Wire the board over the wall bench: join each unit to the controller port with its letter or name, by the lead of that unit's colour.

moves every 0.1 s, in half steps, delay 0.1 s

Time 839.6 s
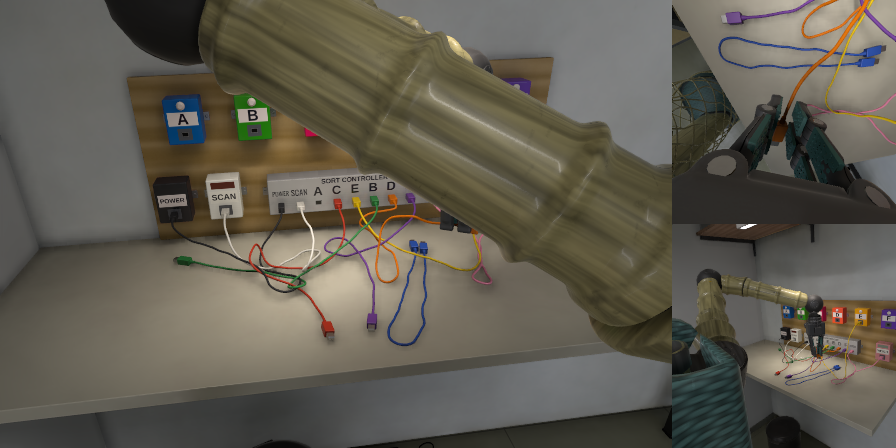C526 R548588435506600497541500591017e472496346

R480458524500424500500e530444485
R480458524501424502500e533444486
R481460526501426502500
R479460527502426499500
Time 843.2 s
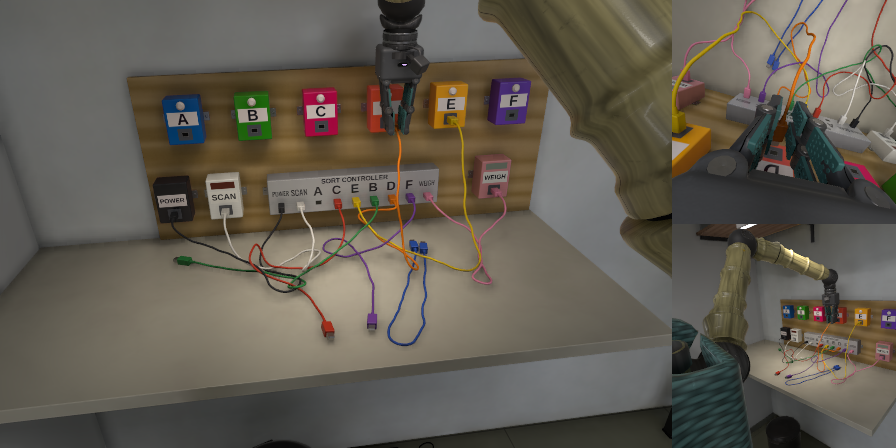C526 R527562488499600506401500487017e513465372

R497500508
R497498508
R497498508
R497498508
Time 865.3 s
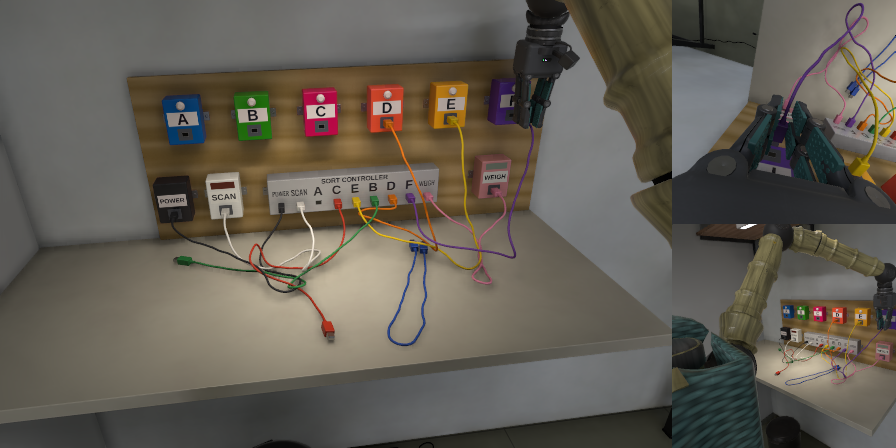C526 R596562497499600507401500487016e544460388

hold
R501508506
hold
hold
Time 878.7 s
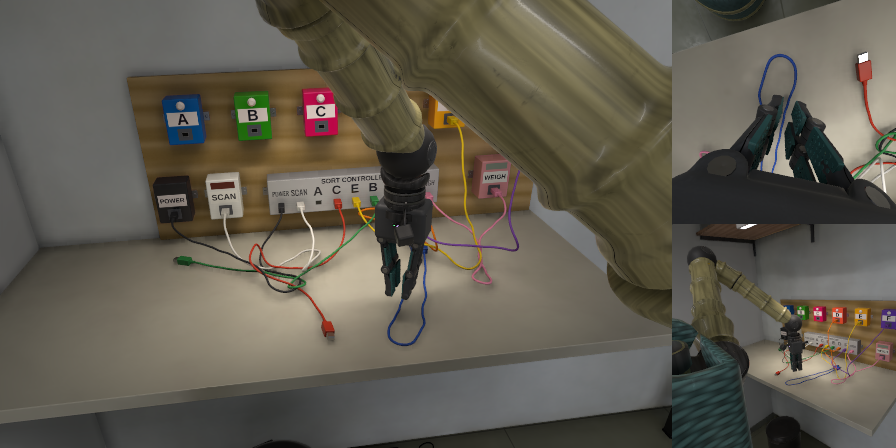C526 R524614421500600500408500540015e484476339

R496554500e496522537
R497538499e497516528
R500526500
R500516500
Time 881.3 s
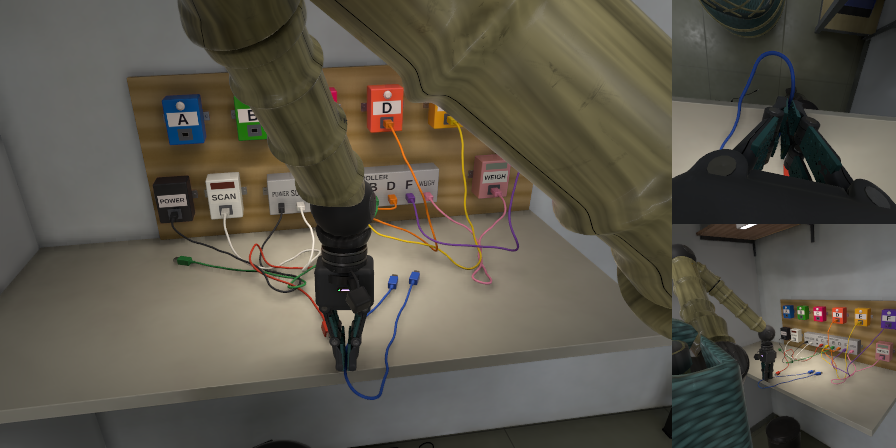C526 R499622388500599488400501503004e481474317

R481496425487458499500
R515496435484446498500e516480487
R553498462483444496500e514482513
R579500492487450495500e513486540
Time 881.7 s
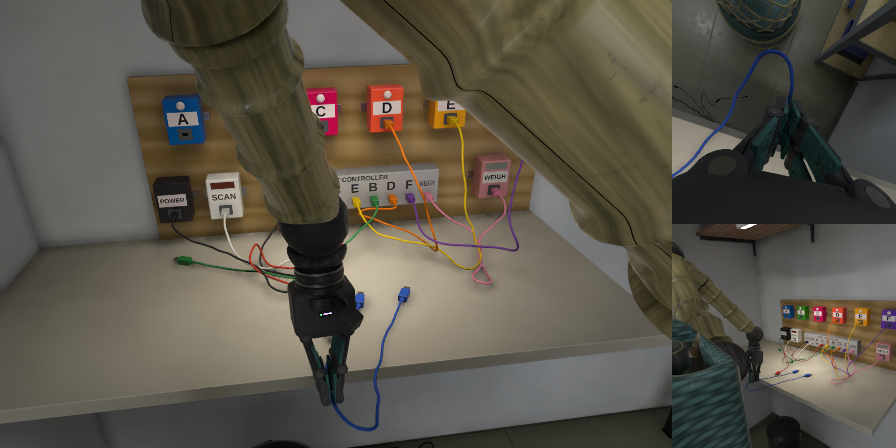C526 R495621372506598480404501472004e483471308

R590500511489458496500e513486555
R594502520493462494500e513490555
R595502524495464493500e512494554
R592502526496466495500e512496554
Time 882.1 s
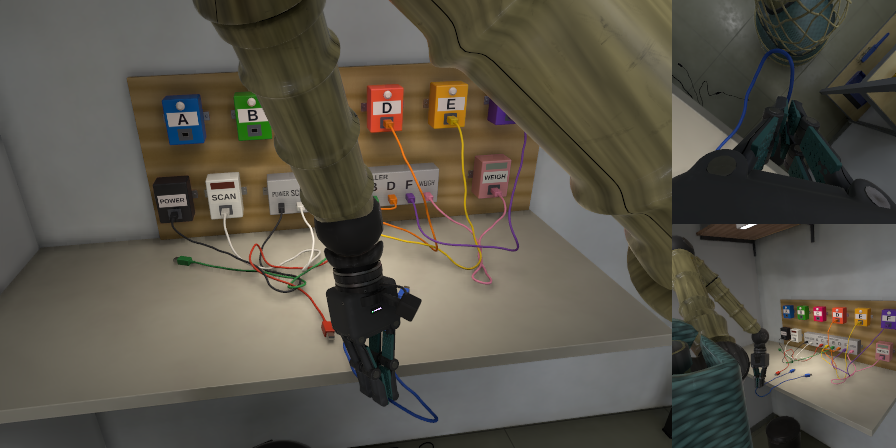C526 R513622372517596476418500442004e487468319

R590500531498468496500e516494556
R589500535501472497500e523490562
R587502539502474499500e530488570
R586502543503478501500e539486575
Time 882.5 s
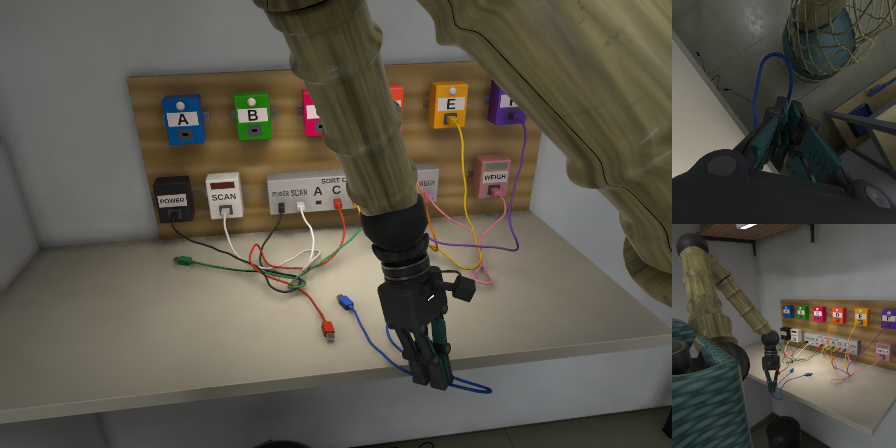C526 R532622379524595479434499424004e491465332

R582502549506482504500e552482580
R581500552507484506500
R578500555508486508500
R576502559508490509500
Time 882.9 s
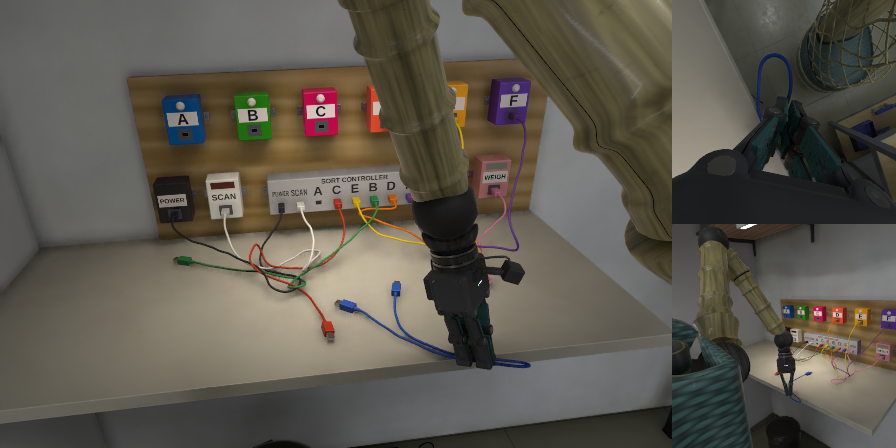C526 R550622389523596485447499416004e503461350

R574502560508492509500
R574500560508492509500
R574500560508490509500
R574500560507490510500
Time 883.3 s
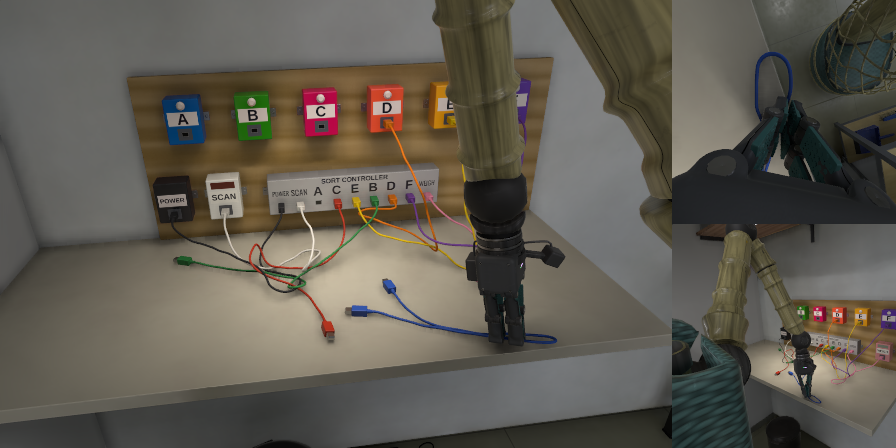C526 R567622403515599492454499411004e533454373

R574502560507492512500e618490556
R575502561509492511500e619494549
R573502558507492510500
R569504555506494508500e596506535
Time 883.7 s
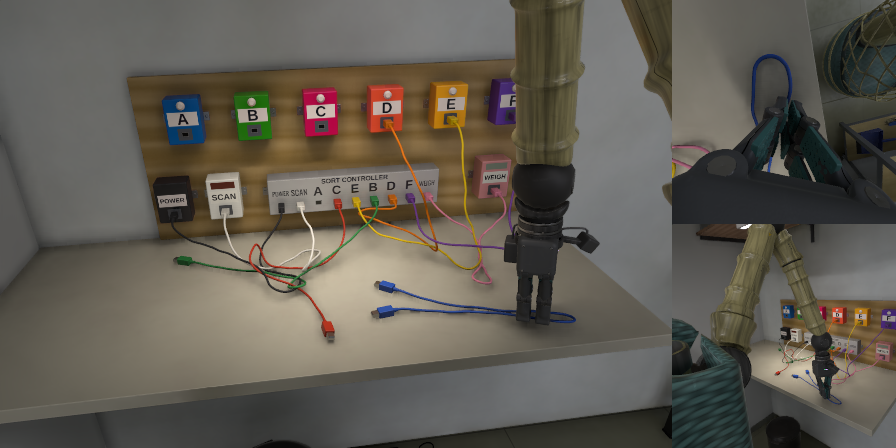C526 R580623415507600496460499408004e553452382

R556510543505496507500e564514531
R539514529504496505500e530516529
R520510515e508512518
R509504505e501506506
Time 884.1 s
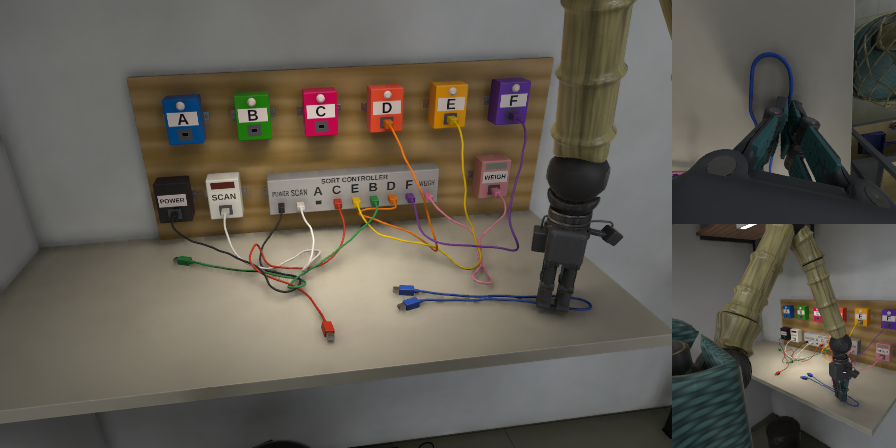C526 R592625425500600500464500407004e568455389

Re500502500
hold
hold
R500500500501500502538
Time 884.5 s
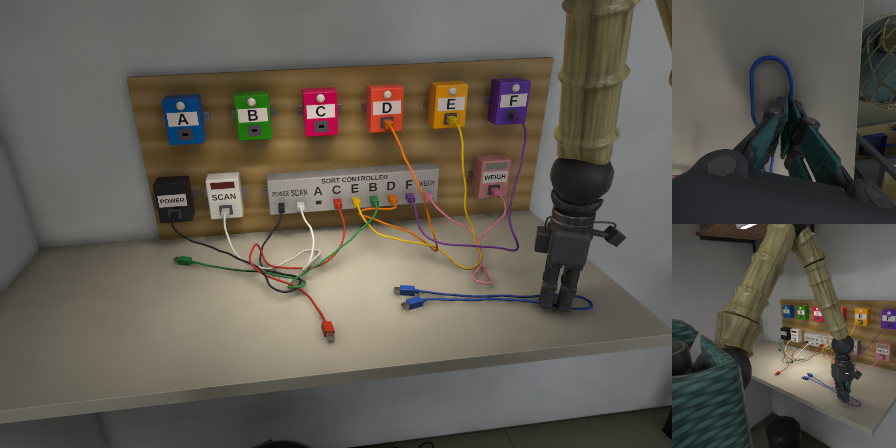C526 R593625425501600500464500407004e568455389

hold
R499498498500500500500
R499498498
R499498498e489500500
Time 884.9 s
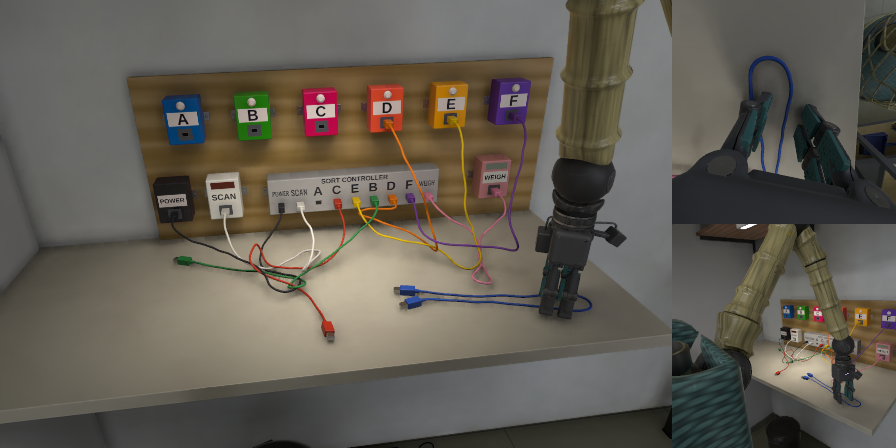C526 R593625425500600500464500407043e569455389

R501484497e474494490
R499464498e451486473
R484446503500498500500e423482457
R465436509501496502500e396486447
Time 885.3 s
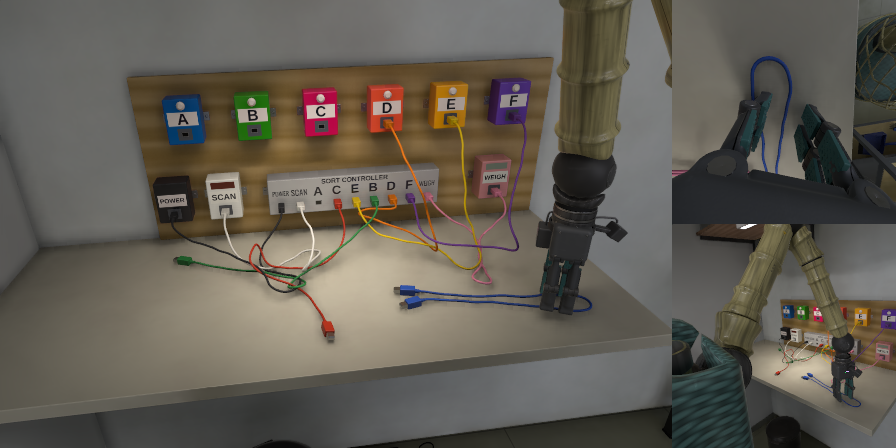C526 R592620425500600500464500407042e559452384

R434446520502492506500e371504449
R408462529503488507500e381512456
R392472533501486508500e417506460
R390474532501488508500e450498460
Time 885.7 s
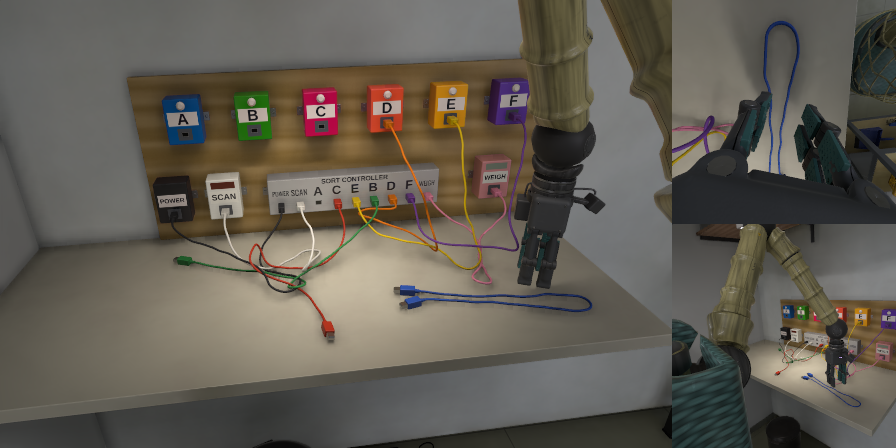C526 R576610430497600502471501404042e535453373

R392472532502488510500e464494463
R390470532502486510500e470494467
R392472532502486510500e475496472
R398476531501488508500
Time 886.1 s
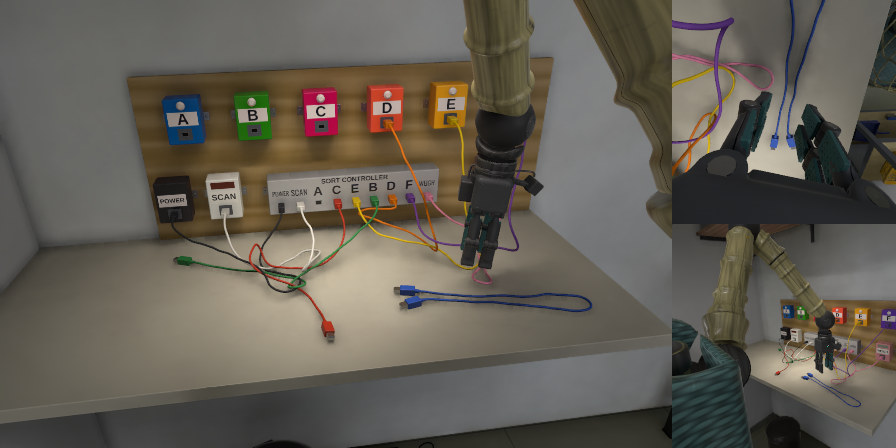C526 R552604437491600502480500402042e526453365

R421480523501492508500
R444484516501494506500
R471490508502496504500
hold
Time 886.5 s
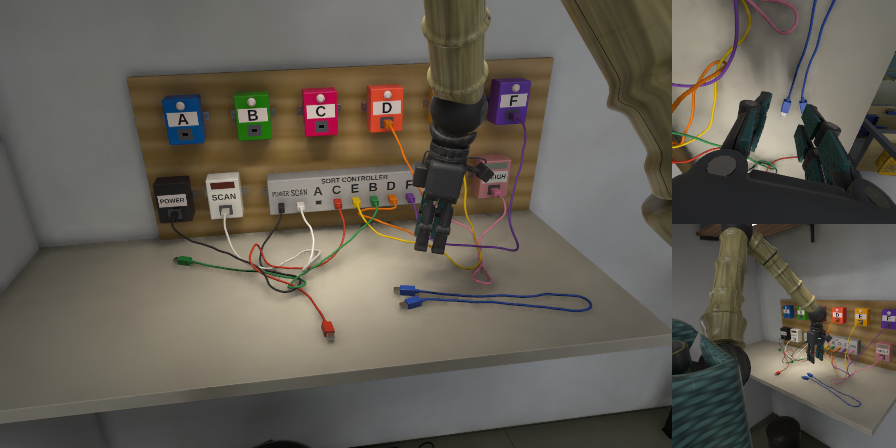C526 R538601441487599502486500401042e523453363

hold
hold
hold
R500500500
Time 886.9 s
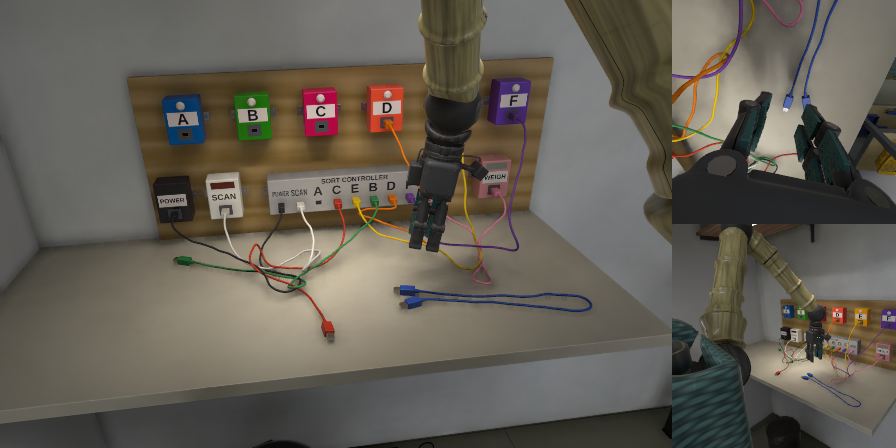C526 R536600441486599502487500401042e524453363

R501502502
hold
hold
hold
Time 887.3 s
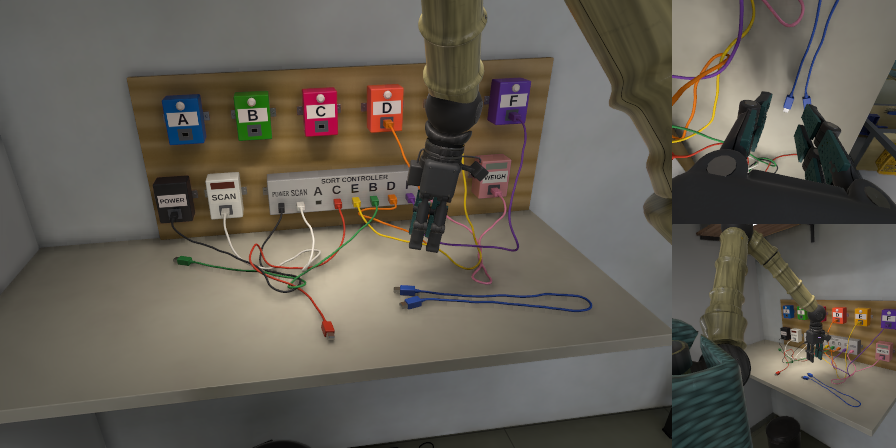C526 R537601442486599502487500401042e524453363

R490516498500500500484e493508509
R481536497e489516520
R470554496e491524530
R465564495e492526536
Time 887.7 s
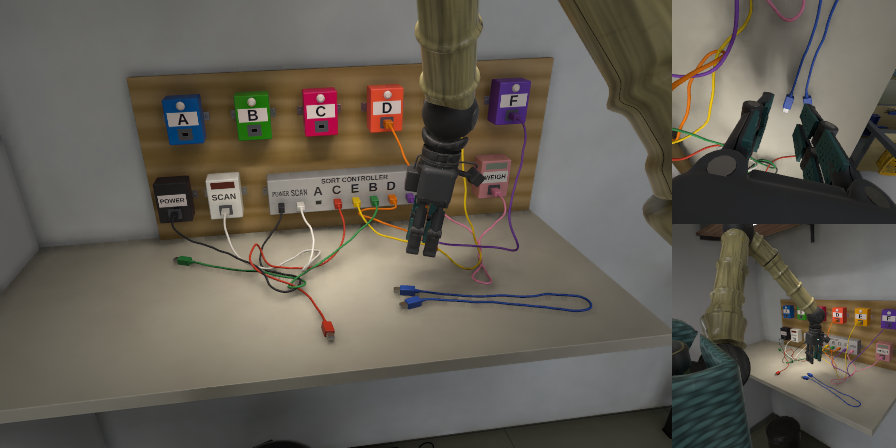C526 R535605441486599502487500401029e523455366

R469566494501502502500e494528542
R474558496e500526539
R486548497e507522536
R497538497500500500500e512516532
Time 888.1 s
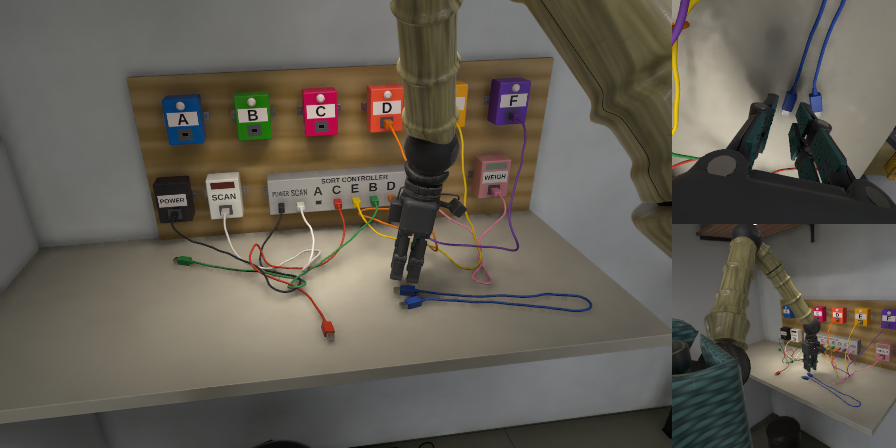C526 R528618441486599502486500401026e521461374

R507526497e516508526
R517516495e518504521
R524506494
R528500494
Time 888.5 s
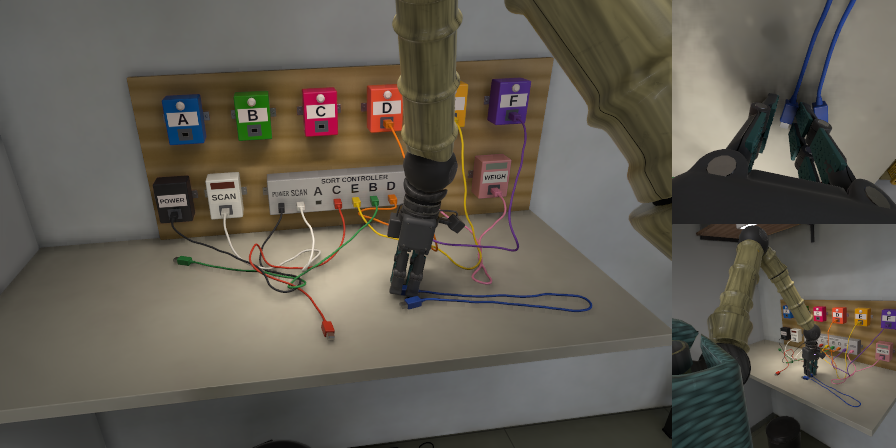C526 R529625440486599502486500401026e524464380

R530498494
R528500494
R515500495
R504498498
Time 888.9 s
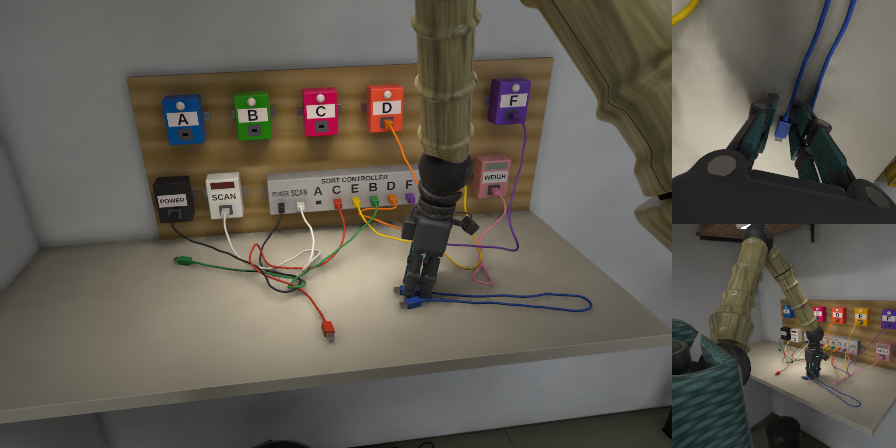C526 R536625439486599502486500401026e529462382

hold
hold
R500498500500500500474
hold
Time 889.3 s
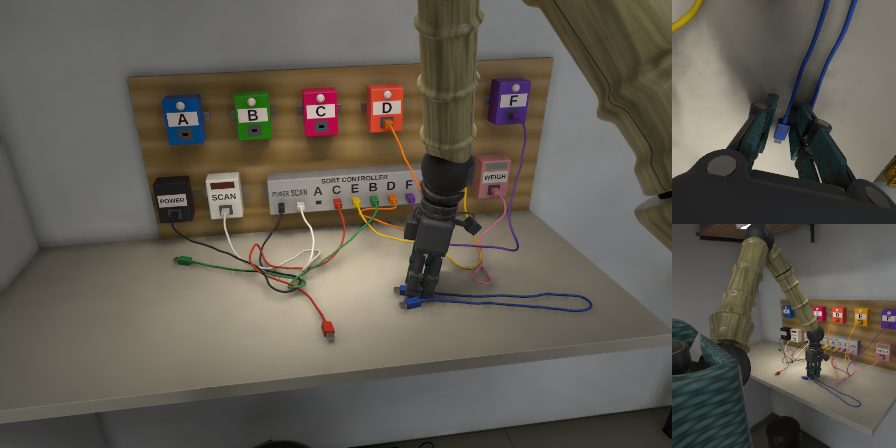C526 R536625439486599502486500401026e529462382

hold
R501500497
R499496498
R493478499500504500500
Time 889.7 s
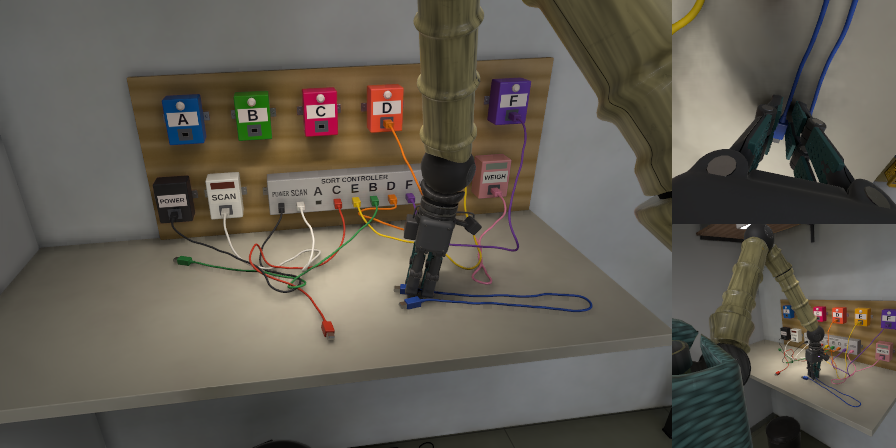C526 R536625439486599502486500401016e529462382

R484456498500510500500e464486452
R477436497500514500500e451482432
R470428500500520500500e443484422
R454440524500534500500
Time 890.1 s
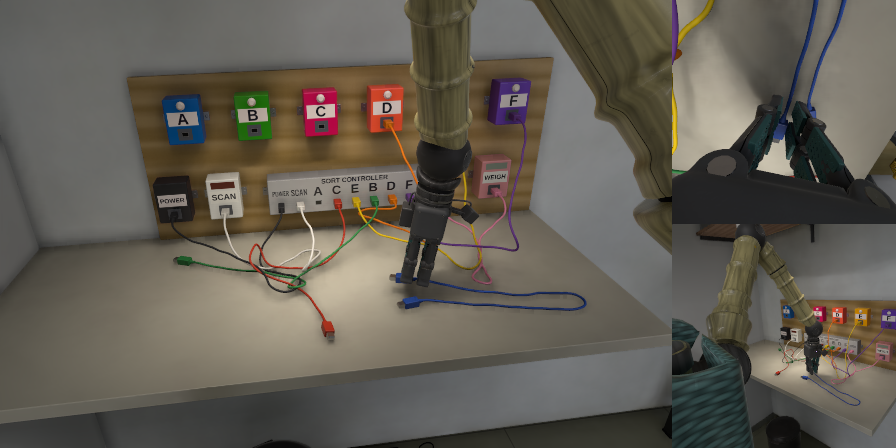C526 R532615439486599503478500403016e520459368

R437460556500550500500
R424474576500562500500
R420476582500568500500e394574472
R420472582500570500500e399584478
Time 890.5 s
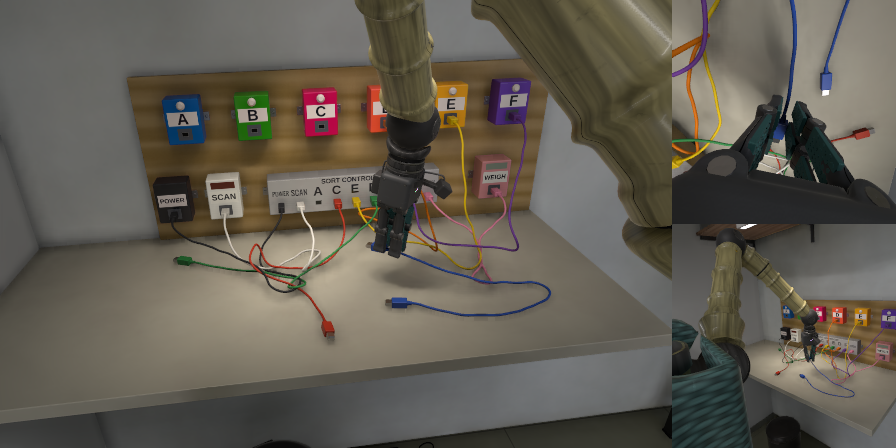C526 R520607450488599507447500415016e505466361

R420472582501570502500e414584487
R418474583503570501500e425586493
R421478584503568501500e436588504
R429492578501560502500e451586519
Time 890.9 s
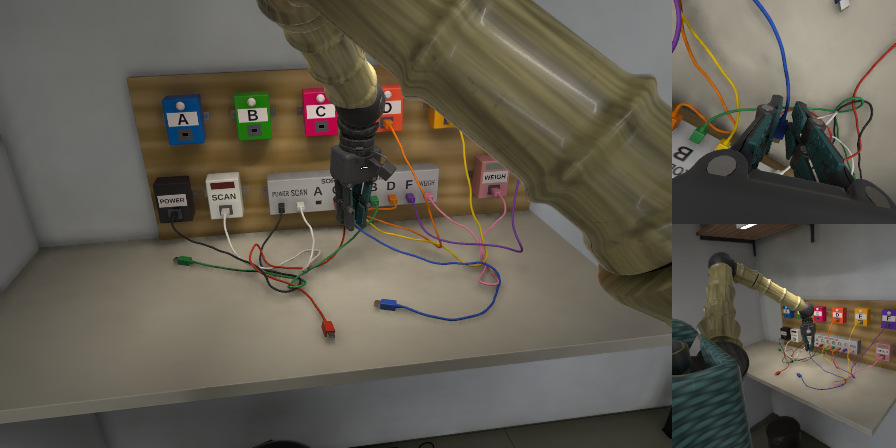C526 R502601468494599512412500453016e485485358

R445510569501548502500
R469526550501528502500
R489530529503512501500
R499518513
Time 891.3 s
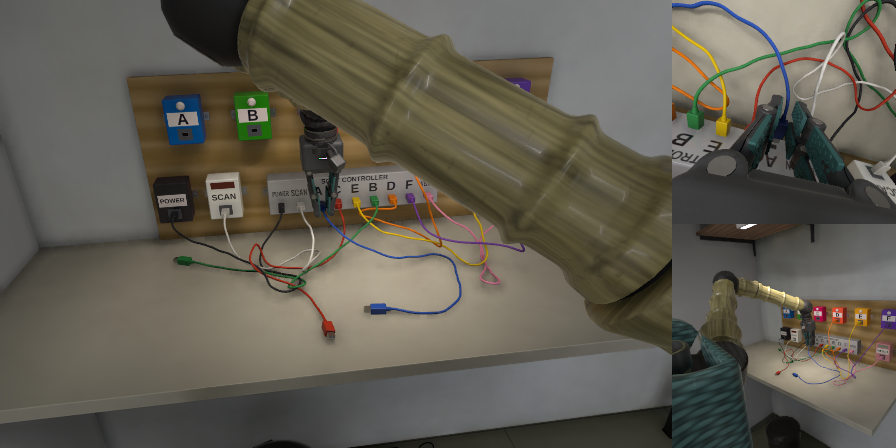C526 R489603482499599513401501486016e477501363

R501504506
hold
R503498501
hold
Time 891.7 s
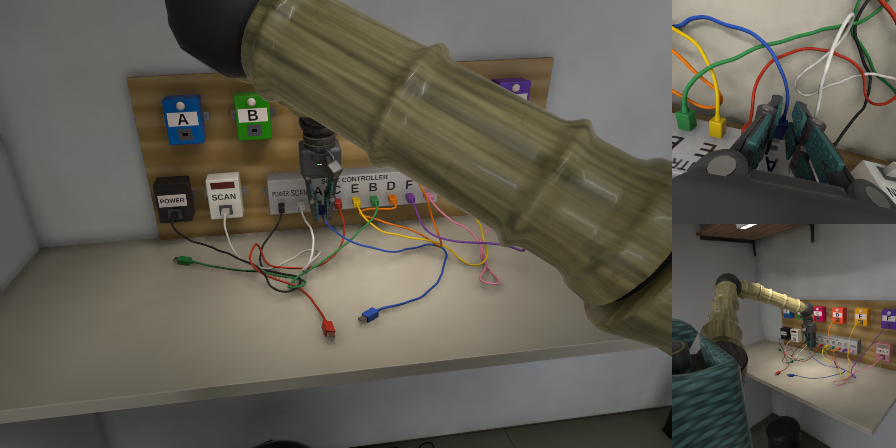C526 R489606484499599514401500488016e477503365

hold
hold
hold
R500498500
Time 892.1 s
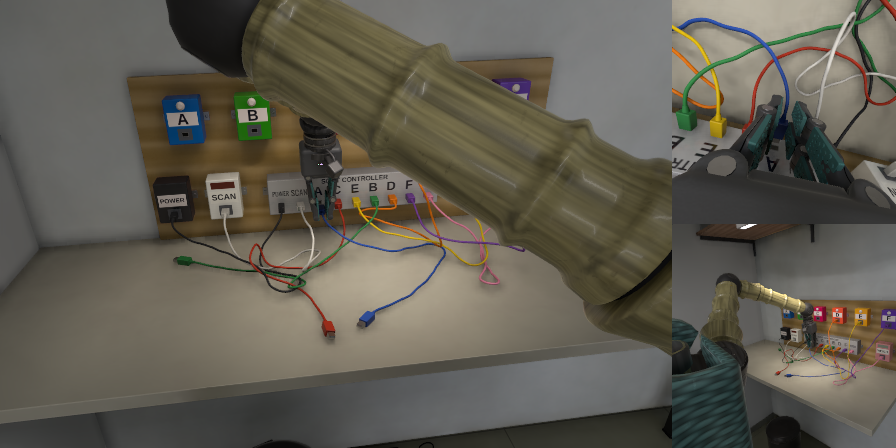C526 R489606485499599514401500488016e477503365

hold
hold
R500498500
R499498503501500502500
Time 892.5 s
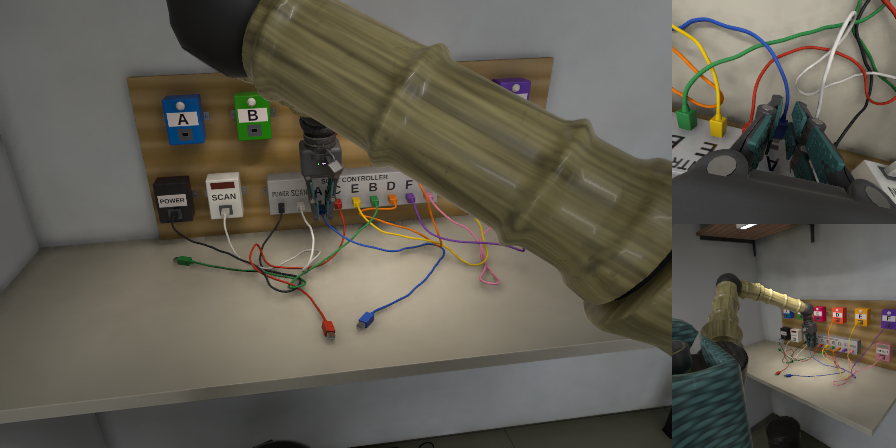C526 R489606485499599514401500488016e477503365

R498500505
R498500505
R498498505
R498498505502500499500
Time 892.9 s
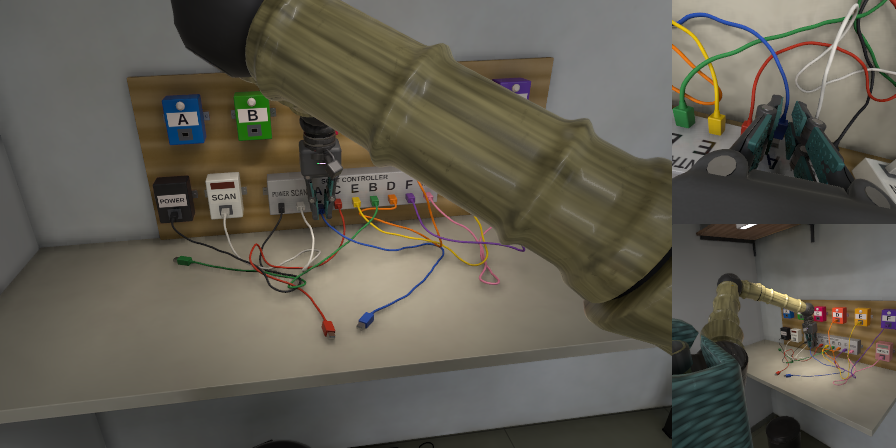C526 R489606487498599514401500487016e478503367

R499498507e496510502
R499498507e497510503
R501498506
R502498506
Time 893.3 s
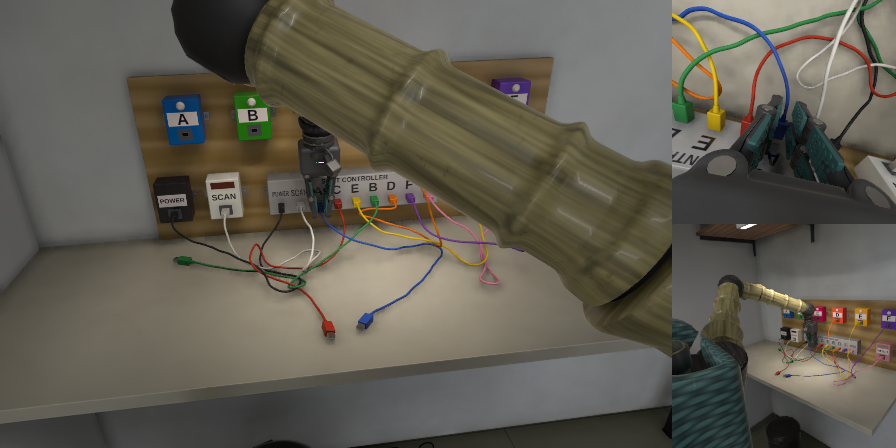C526 R488606488498599515401500487016e477505367

hold
R501496502
R499496503
R496498502503500501500
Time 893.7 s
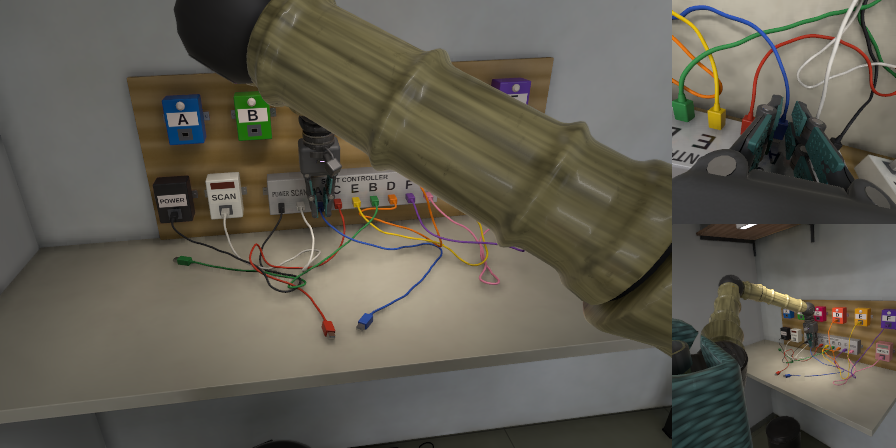C526 R488606488498599514401500487016e477505368

R499500503
hold
R502500504
hold
R501498506
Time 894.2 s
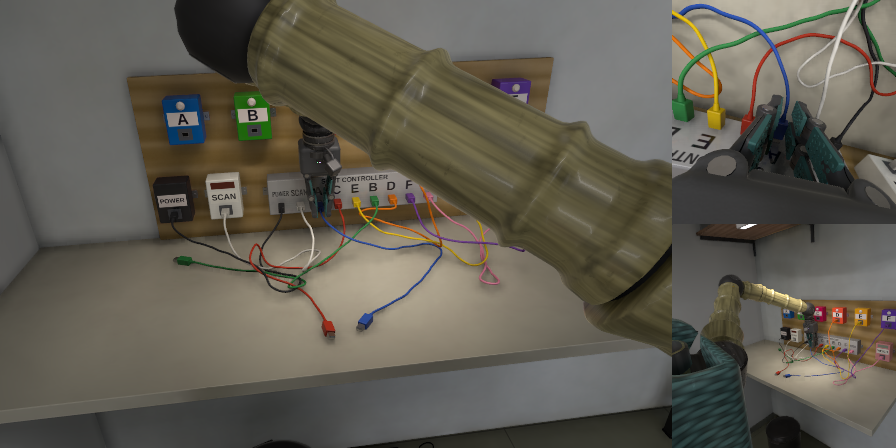C526 R488606489498599515401500487016e478505368

R498498512
R497500514
R496500517
R497500519
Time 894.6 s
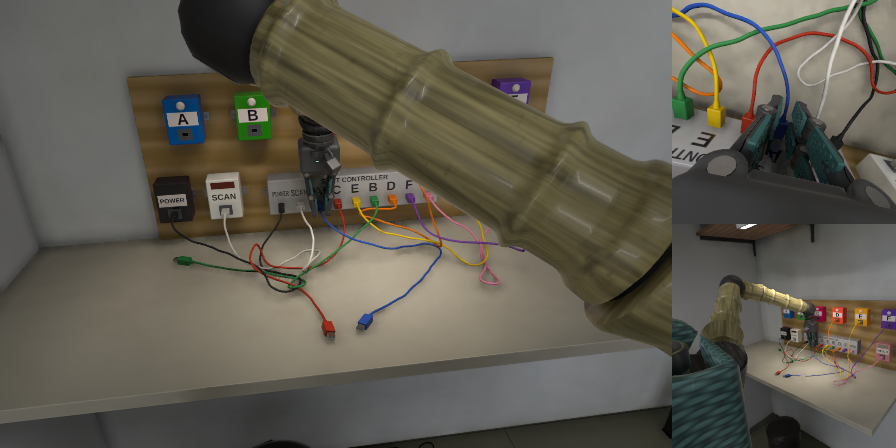C526 R488606489498599514401500487016e478505369

R500502500503500501500
hold
hold
R501500497
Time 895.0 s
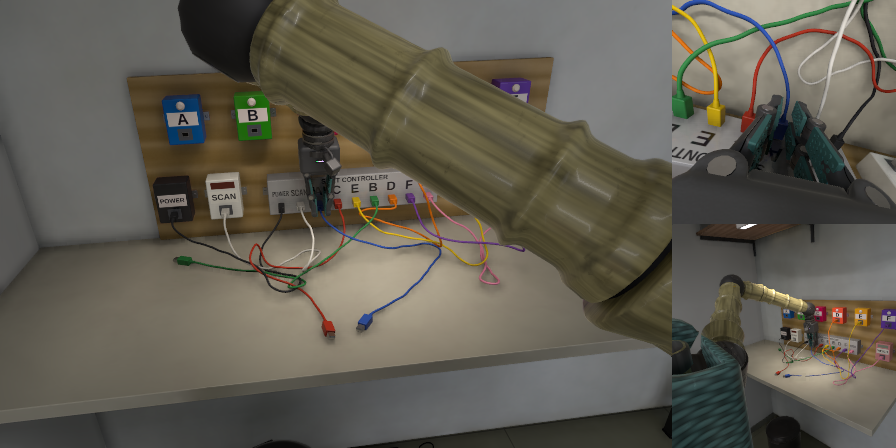C526 R488606490498599515401500487016e478505369

hold
hold
R500500496
hold
R501500493
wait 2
R500500500500500500500
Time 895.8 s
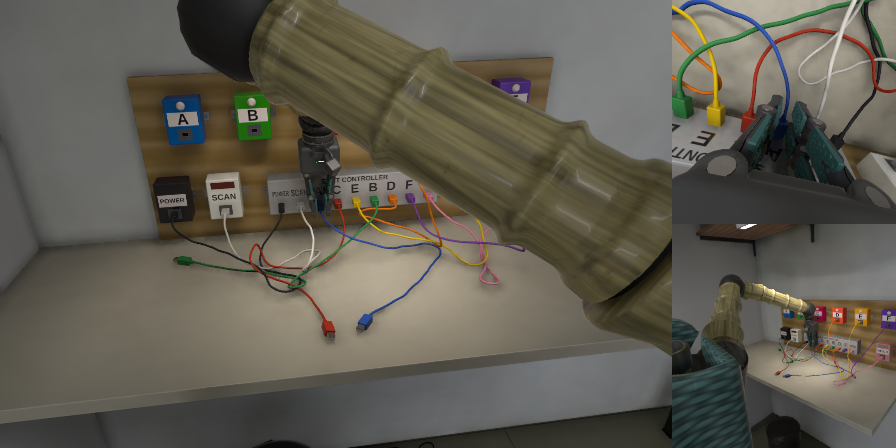C526 R488606490498599516401500488016e478505369

R499498507
R498498512
R496500517503500501500
R497500523
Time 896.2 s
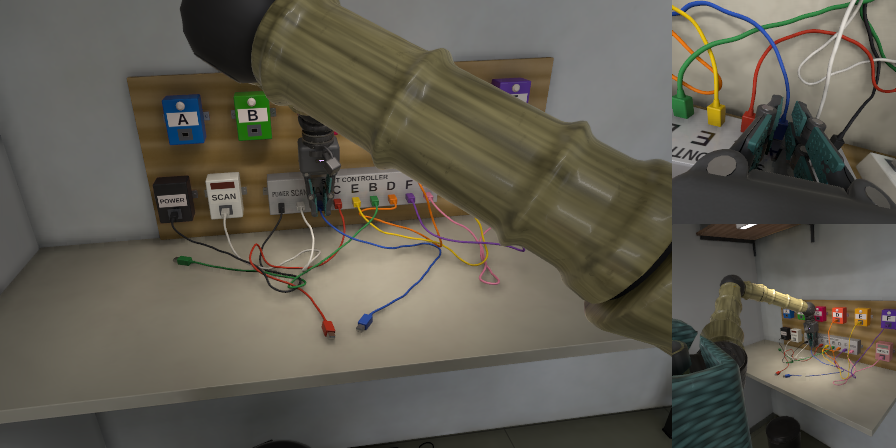C526 R488606490498599514401500488016e478505370

R494500527507498501500
R495500528
R495502533
R495502533
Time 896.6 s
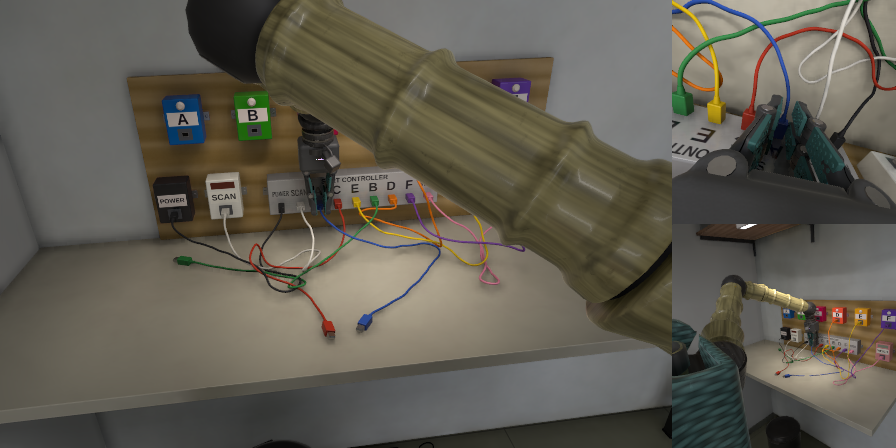C526 R488605491498599513401500487016e479506372

R495502524
R497502508505500502500e495502493
R498502496
R499502494503500501500
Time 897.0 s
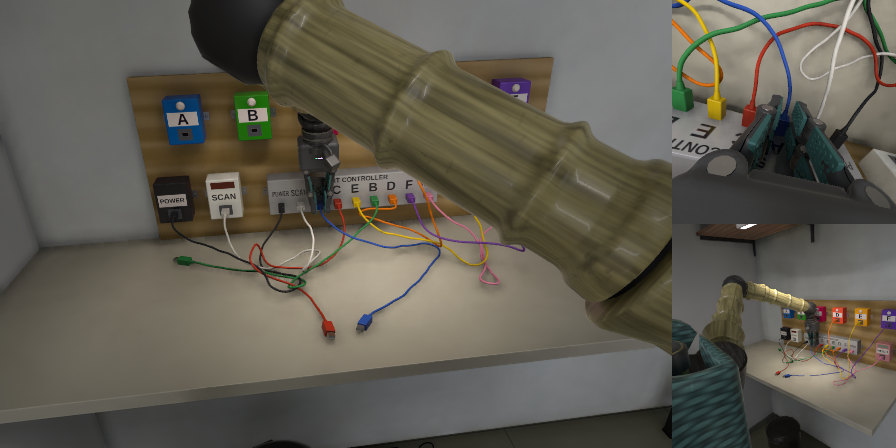C526 R488605492498599514401500487016e479506371

hold
R502502495
R499502494
R499498498500500500500
hold
